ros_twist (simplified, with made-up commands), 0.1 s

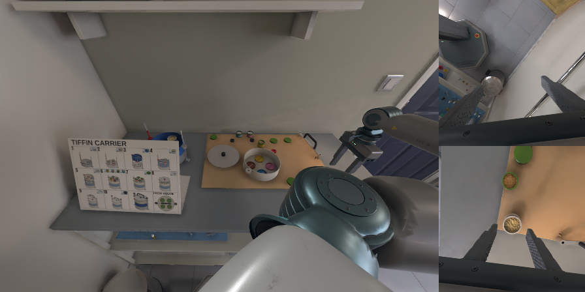R 36 -729 958, 0 1 -100, 74 -67 0, 64. L 196 553 1195, 0 0 -100, 0 100 0, 128. Base. Head -45 41. Camera 109 -60 1464, 54 -53 -66, -70 -71 0

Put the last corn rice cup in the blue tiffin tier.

right_twist: {linear: {x: 0.000, y: 0.000, z: 0.000}, angular: {x: 0.00, y: 0.00, z: 0.00}}
right_gripper: {position: 0.064}
left_twist: {linear: {x: 0.000, y: 0.000, z: 0.000}, angular: {x: 0.00, y: 0.00, z: 0.00}}
left_gripper: {position: 0.128}
cmd_vel: {linear: {x: 0.000, y: 0.000}, angular: {z: 0.00}}
head: {pan: 0.00, tilt: 0.00}
